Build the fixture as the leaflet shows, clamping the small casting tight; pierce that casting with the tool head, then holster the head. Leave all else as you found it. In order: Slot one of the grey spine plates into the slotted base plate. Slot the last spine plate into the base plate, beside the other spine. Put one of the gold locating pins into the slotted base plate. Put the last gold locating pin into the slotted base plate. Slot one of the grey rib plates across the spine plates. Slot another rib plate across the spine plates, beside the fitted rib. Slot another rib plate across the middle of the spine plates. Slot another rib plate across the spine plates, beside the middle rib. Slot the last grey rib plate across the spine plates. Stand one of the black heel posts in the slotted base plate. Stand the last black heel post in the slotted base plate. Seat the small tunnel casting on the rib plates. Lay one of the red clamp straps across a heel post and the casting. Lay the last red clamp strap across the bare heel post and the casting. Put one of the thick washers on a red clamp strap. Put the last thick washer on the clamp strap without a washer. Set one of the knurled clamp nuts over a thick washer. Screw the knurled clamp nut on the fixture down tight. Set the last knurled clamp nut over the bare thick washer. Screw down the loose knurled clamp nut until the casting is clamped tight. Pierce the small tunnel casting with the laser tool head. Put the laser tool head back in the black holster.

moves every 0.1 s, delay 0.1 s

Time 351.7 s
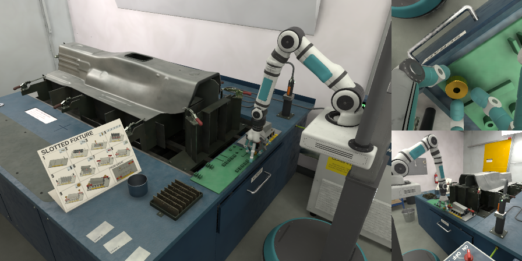C529 R582738610499600500421499562037t500473647i610465632m515521647r485522647l387463629e606577594

hold
Rt500503500i503499497m499498500r501498500
Rt500506500m497496500r503496500
Rt500506500m497496500r503496500
Rt500506500m497495500r503495500
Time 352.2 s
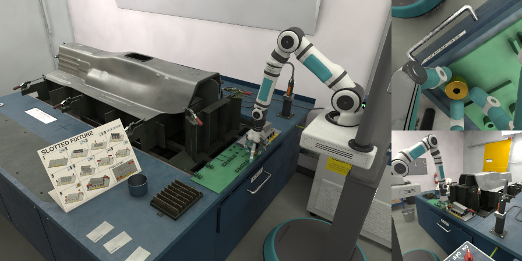C529 R582738610499600500421499562030t500477647i610465632m514519647r486519647l387463629e605577595

Rt500506500m497495500r503495500
Rt500501500m497495500r503495500
Rt500505497m498497498r502497498l501500501
Rt500511494i500499500m495493495r505493495l505501504
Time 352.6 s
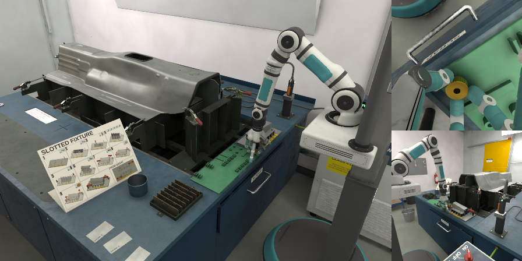C529 R582738610499600500421499562024t500480648i610465632m512516648r488516648l387463629e605577595

Rt500517490i497501503m492490492r508490492l506502505
Ri494502505m492489492r508489492l506502505
Rt500516491i493502505r507489493l506502505
Ri494502505l506502505
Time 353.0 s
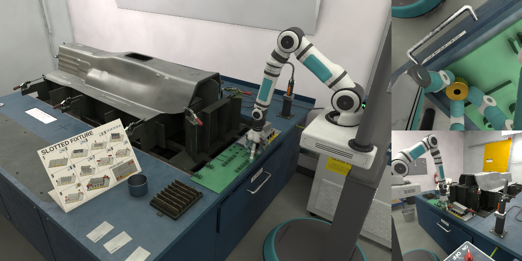C529 R582738610499600500421499562022t500482646i606466636m511516646r489516646l393465634e605577595

Ri494502504l506502504
Ri494502504l506502504
Ri496501503l506502504
R501498500i496501502l507502504
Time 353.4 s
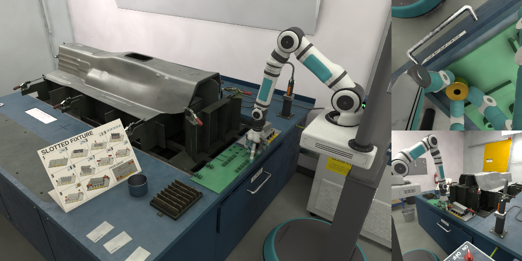C529 R582738610499600500421499562022t500482646i598468641m511516646r489516646l400467639e605577595

R501494500i498501501l507502504
R501488500i500501500l506502503
R501480500i498501501l505502502
R501471500
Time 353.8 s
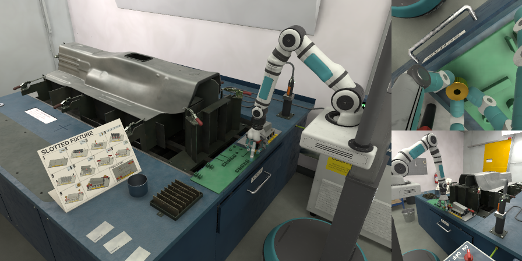C529 R582733610499600500421499562022t500482646i596469642m511516646r489516646l409470644e608573593

R502459500
R502451502i497501501m493488493
R504453508
R506460516500497500500i497501501
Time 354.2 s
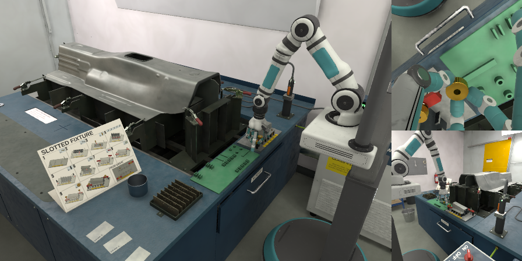C529 R583715611499600501421499562022t500482646i592470644m511516646r489516646l411471645e620560586

R510472527500490500500
R513483538500483499500
R516493547500479499500
R518499552500478500500
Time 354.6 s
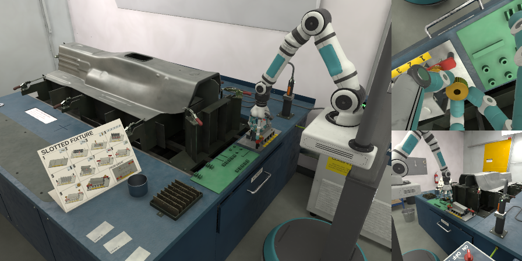C529 R587706624499600500411499546022t500482646i590471644m511516646r489516646l411471645e626556587

R519501555500478500500
R519502555501478500500
R518502555501478500500
R518502555501478499500
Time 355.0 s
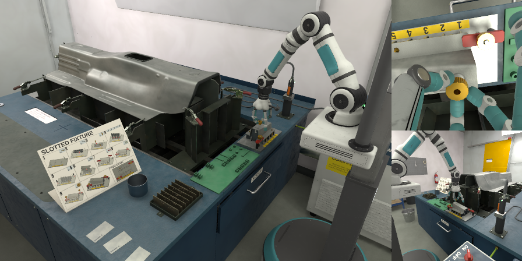C529 R594707647499600499401499515022t500482646i590471644m511516646r489516646l411471645e630561598

R519502555501478499500
R519502554501478500500
R518501552501479500500
R516502548501480500500
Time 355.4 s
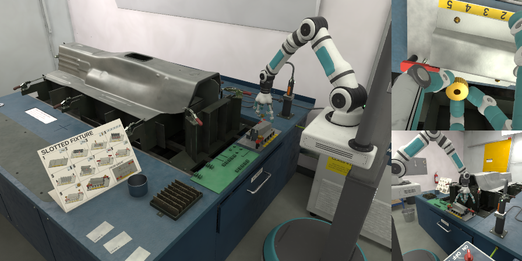C529 R603709674499600499402499478022t500482646i590471644m511516646r489516646l411471645e635570613

R512507536501485500500
R508511522501491500500
R504513509501496500500
R501513502
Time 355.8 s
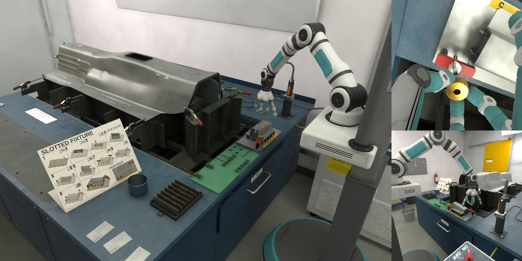C529 R607713685499600499407499463022t500482646i590471644m511516646r489516646l411471645e636577620

R500508499
hold
hold
Rt500515492i499500501m494488493
hold
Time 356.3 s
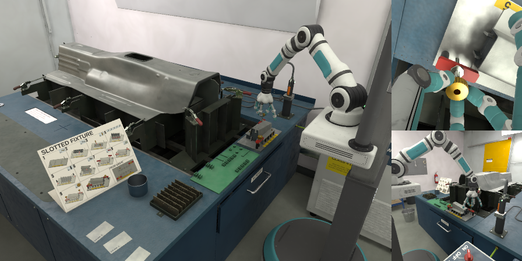C529 R607715685499600500407499463022t500482647i590471644m511516646r489516646l411471645e635579621

hold
hold
hold
R500502498501500500500
R500506498503500500500
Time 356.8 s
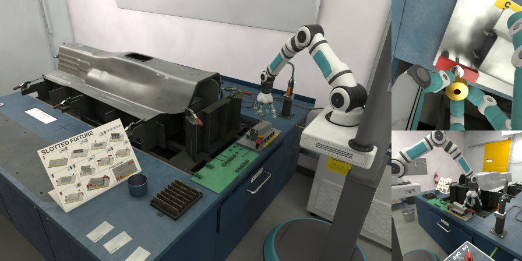C529 R607716685499600500407499463022t500481647i589471645m512516646r489516646l411471645e635579621

R501508498
R501506499
hold
Rr506488493
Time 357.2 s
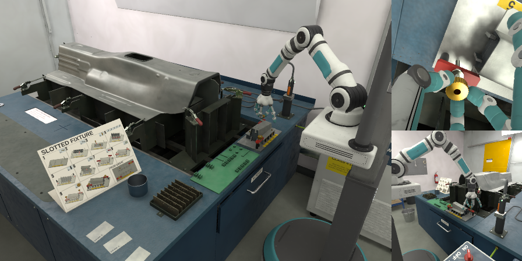C529 R607718685499600502407500463022t500481647i589471645m512516646r489516646l411471645e635580621

hold
hold
R500502499
R500506499
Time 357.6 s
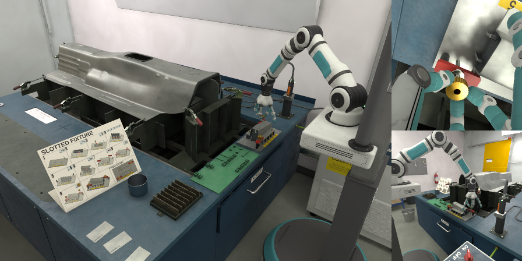C529 R607719685499600502407500463022t500481647i589471645m512516646r489516646l411471645e635580621

R501507499
R501505499
R501502499
hold
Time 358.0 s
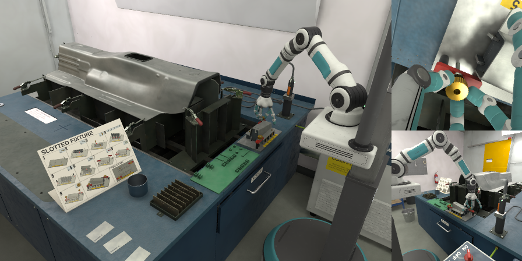C529 R607722685499600503407500463022t500481647i589471645m511516646r489516646l411471645e634582623

hold
R501500499t500508496m497494497r503494497
Rt500499500m500499500r501500500
Rm501500500r500501500
Rm501500500
Rt500500499m501501500r499500500
Rt500499500i502500499r499501500l498499499
Rt500494500i503499499m503504500r497503500l497499499
Ri513496493r497504500l487496493
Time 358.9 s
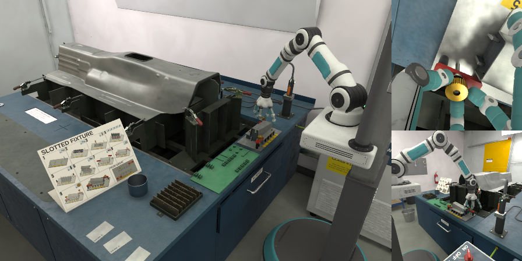C529 R607722685499600502407500463027t500479647i590471645m513518647r487518647l410471644e634582623

Rt500497500i516495489r498503500l484495490
Ri513495490m501501500r499501500l485495490
R500496499l489497492
R500493499499500500500i506498495l493498494
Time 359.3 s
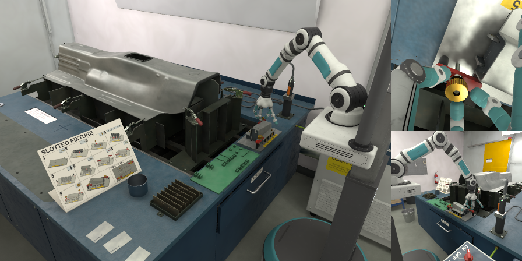C529 R607722685499600502407500463035t500475647i603466637m515521647r485521647l393465634e634582622

R500490500498500499500
R500489500l498499498
R500491500499489500500l498499498
R500495499499471500500i504499497
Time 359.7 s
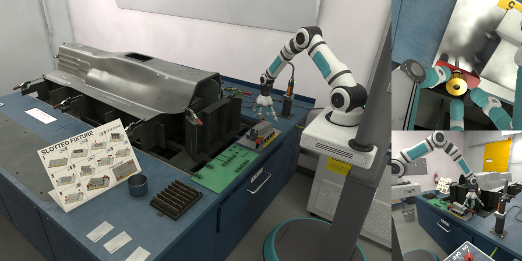C529 R607719685500600501407500463035t500475647i606465635m515521647r485521647l388464630e634580622

R500498499500459500500
R500499499500454500500i504499497
R501499500500454500500i504498496
R501500500500454500500i503499497
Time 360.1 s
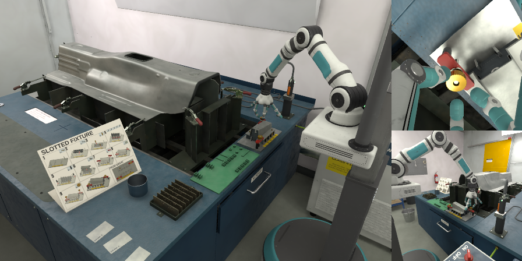C529 R606718685500600500446500416035t500475647i611464631m515521647r485521647l387463629e635580622

R501500499500454500500
R500499499500454500500
R500499499500464500500i503499497
R501499499500483500500
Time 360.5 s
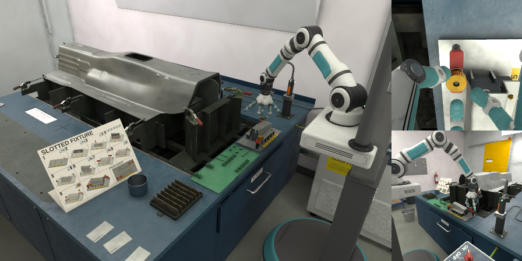C529 R606718685500600500511500401035t500475647i611464631m515521647r485521647l387463629e634580622

R501499499
Ri502499498
Rt500502500i501500499m499499500r501498500
Rt500506500m497496500r503495500
Rt500509500m495493500r505493500
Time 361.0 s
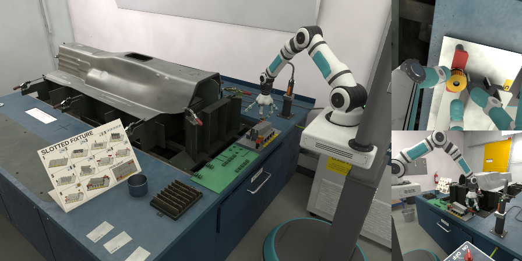C529 R606718685500600500519500402035t500475647i613464629m515521647r485521647l387463629e634580622

Rt500508500m494491500r506491500
Rt500506500m497496500r504495500
Rt500505500m497495500r504495500
Rt500504498i499500500m498497498r502497498l501500501
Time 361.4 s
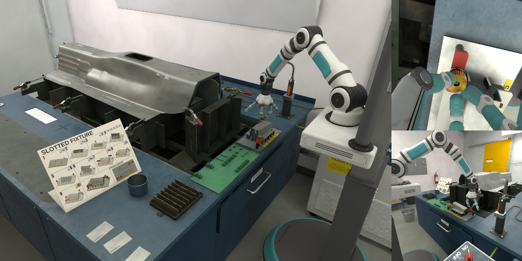C529 R606718685500600500519500402016t500485647i613464629m510513647r490513647l387463629e635580622

Rt500509495i496501504m495493496r505493495l504501504
Rt500501500i501499499m499499500r501499500l499500500
R501503499t500498502l499500499
R501506499
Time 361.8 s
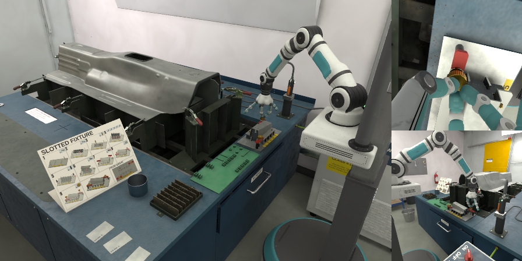C529 R606718685500600500519500402004t500492644i612464630m507509645r493508645l388464630e635580622

R500505500r500501500
Rl497499497
Rt500498501
Rt500497501m499500501r500502501
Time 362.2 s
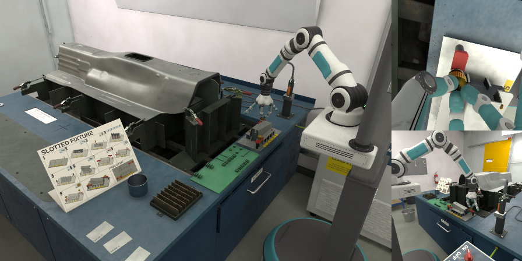C529 R606719685501600500519500402007t500490646i612463630m508510646r493509646l389464631e634581622

hold
Rt500496501
R500504499500503500500
R500504499501521500500t500497501r500502501
R500504499501541501500
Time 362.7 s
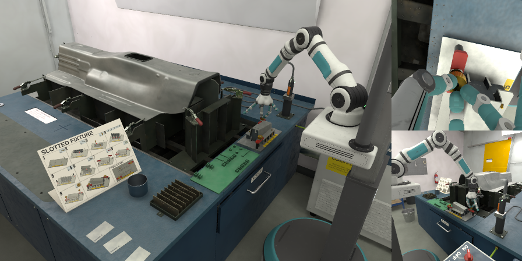C529 R607718685501600500506500400009t500487646i612463630m508510647r493510646l388464630e634581622

R500504500501551501500
R501504500500553500500t500499501
R500504500500553500500r499502501
R501504500500553500500t500501500m499502501
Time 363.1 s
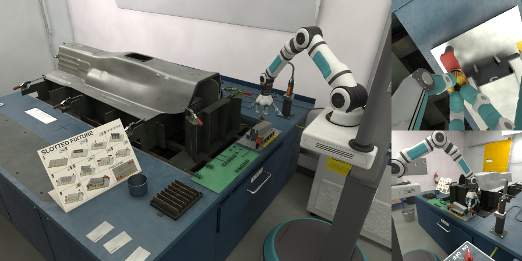C529 R606718685500600499443500418010t500485647i612463630m508509647r493510646l388464630e634581622

R501504500501553500500t500502499
R501504500501553500500
R501504500500553500500m498502501
R501504500500554500500
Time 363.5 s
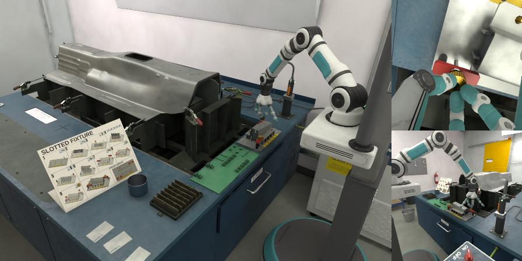C529 R606719685500600500400500492009t500486647i612463630m508509646r493510646l388464630e634581622

R501504499500554499500
R502504499500553499500t500502500m498503501r499503502
R502504499500553500500
R502504499500553500500
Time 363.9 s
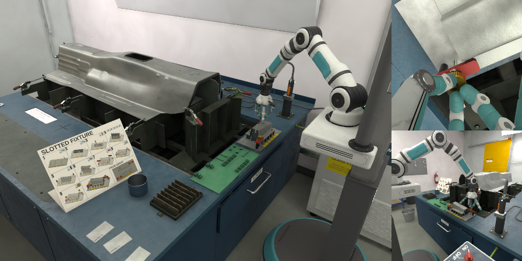C529 R606719685500600500424500565009t500487647i612463630m507509647r493510647l388464630e634581622

R502504499500553500500t500502499
R502504499500553499500
R502504499500553500500
R502504499500553500500m498504500
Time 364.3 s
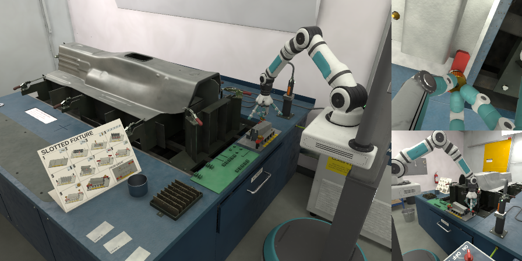C529 R606719685500600500483500598009t500487647i612463630m507509647r493510647l388464630e634581622

R502504498499553500500t500502498
R501504498499553500500
R501504498500553500500m500501500r498502501
R501504498500553500500t500502499m500499500r497502501
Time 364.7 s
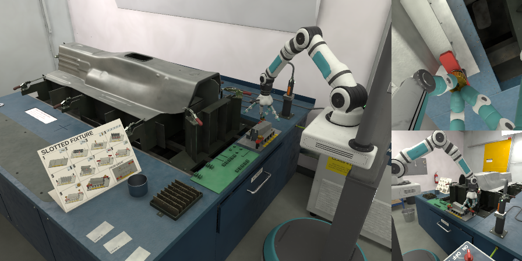C529 R606719685501600500565499576009t500487646i612463630m507511646r494511646l388464630e634581622

R501504498500553500500
R501503498500549501500i501500499r498500501l499500499
R501503498500531501500t500503498i500501500m499497499r501497499l501500500
R501503498499512500500t500506497i497501503m497495497r503494497l503501503
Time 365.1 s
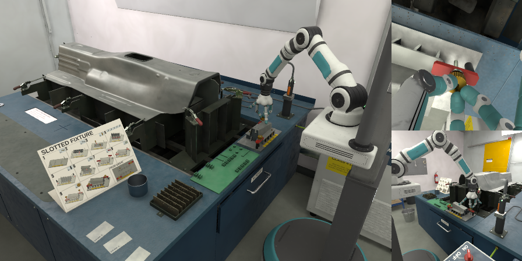C529 R607719685500600500598500521008t500488646i611464631m507510646r494511646l389464631e634581622

Rt500506497i494502505m496495497l506502505
Rt500504498i494502505r503495497l506502505
Rt500495503i505498496m501502502r499503502l495498496
R500498498
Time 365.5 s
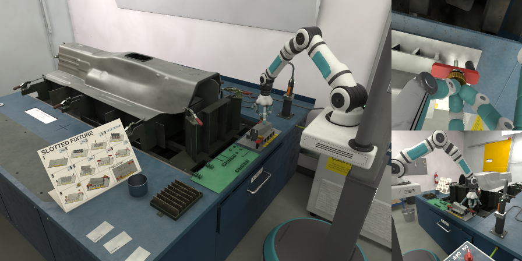C529 R607719685501600500598499519002t500493644i606466635m507508645r494507645l394466635e634581622

R500496498500496500500t500495503r499503502l495499496
R500496499500478500500m500502501l496499496
R501497499500459501500
R501499499500450501500i501500499
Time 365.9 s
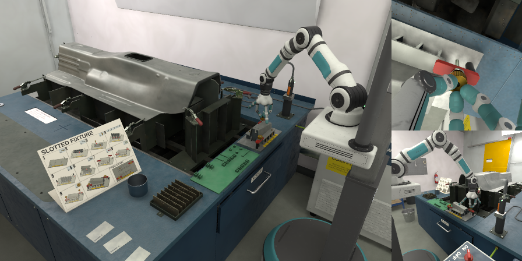C529 R606718685501600500591500540008t500488647i612463630m508510647r493510647l389464631e634581622

R501499499500448500500
R500499499500447500500
R500499500500448500500
R501500500500448500500
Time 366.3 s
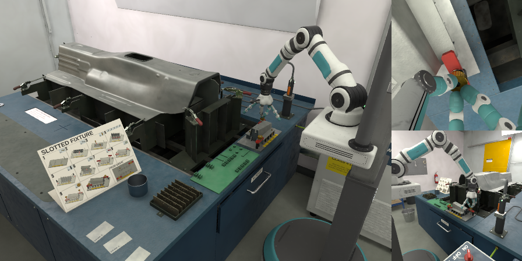C529 R606718685500600500536500593009t500488647i613463629m508510647r492510647l387464629e634580622

R501500499500448500500
R501499499500448500500
R500499499500448500500
R500499499500447500500
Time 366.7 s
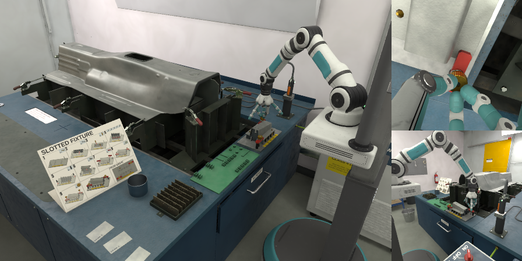C529 R607718685500600500460500592009t500488647i613463629m508510647r492510647l387464629e635580622

R500499500500447500500
R501499500500448500500
R501499499500448500500
R501499499500448500500
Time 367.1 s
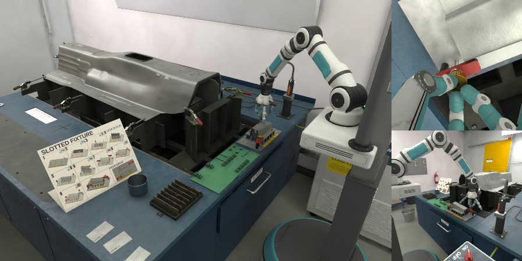C529 R606718685500600500407500537009t500488647i613463629m508510647r492510647l387464629e635580622

R500499499500448500500
R500499499500448500500
R500499499500448500500
R501499499500448500500
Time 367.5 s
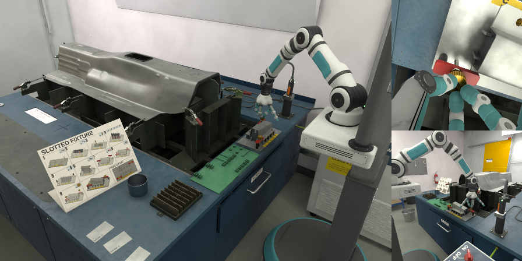C529 R606718685500600500408500460009t500488647i613463629m508510647r492510647l387463629e635580622

R501499499500447500500
R501499499500447500500
R500499500500448500500
R500499500500448500500
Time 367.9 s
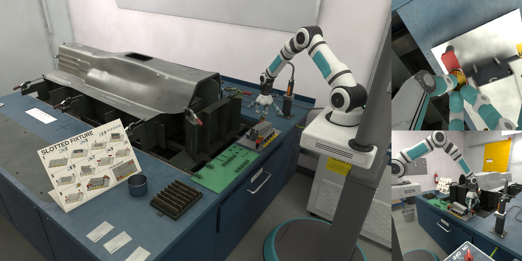C529 R606718685500600500464500407009t500488647i613463629m508510647r492510647l387463629e635580622

R501500499500451500500
R501504499500470500500
R501507499500493500500
R501505499500520500500
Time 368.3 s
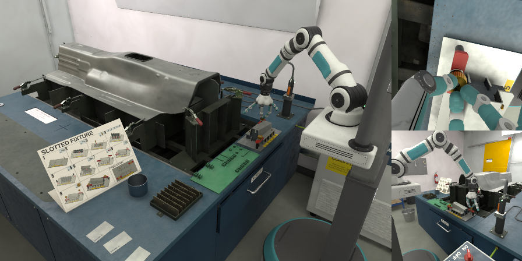C529 R606719685501600500518499402009t500487647i613463629m507510646r493510646l387464629e634581622

R501505499501542500500
R501505500501552500500r500501501
R501505500500553500500
R501505500500554500500
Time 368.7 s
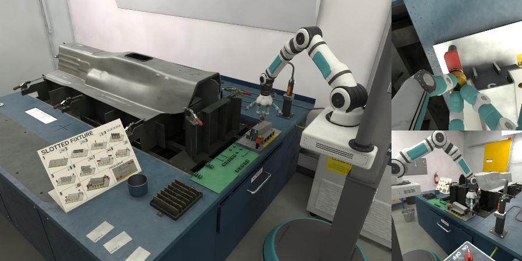C529 R606719685500600500452500412009t500487647i613463629m508509646r493509646l387464629e634581622

R501505499501554500500m499501501
R501505499501554500500r499502501
R502505499500554500500t500501499m499502501
R502505499500554500500
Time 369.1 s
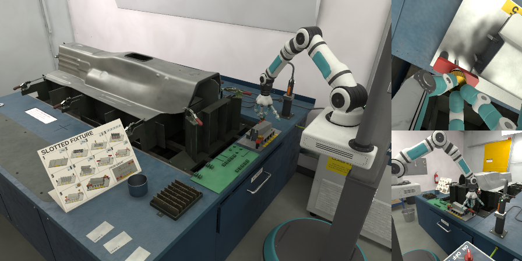C529 R606719685500600500404500473008t500487647i613463629m508509646r493509646l387464629e634581622

R502505499500553500500
R502505499500553500500t500502499m499503502r499503502
R502505499500554499500
R502505499500554499500
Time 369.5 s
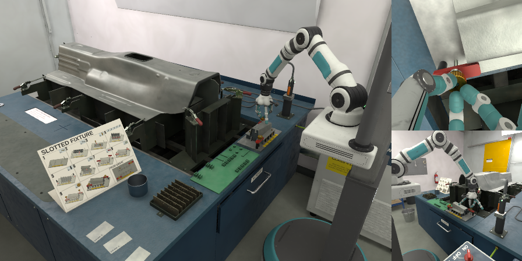C529 R606719685500600500408500540009t500487647i613463629m508509646r493509646l387464629e634581622

R502505499500554500500
R502505499500553500500m499504502
R502505498499553500500
R502505498499554500500t500503499r500504502
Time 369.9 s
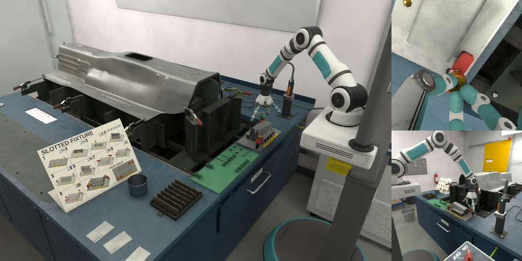C529 R606719685500600501463499593008t500487647i613463629m507509646r492509646l387464629e634581622

R502505498499554500500r500504502
R501505498500554500500m499504502
R501505498500554500500m499504502
R501505498499553500500
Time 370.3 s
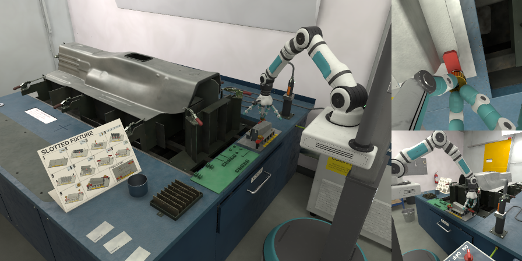C529 R606719685500600501549499587008t500488647i613463629m507510647r492510647l387464629e634581622

R501505499499553500500m500504502
R502505498499554500500
R502505498500550500500t500499501
R501505498500532500500t500498501m500505502
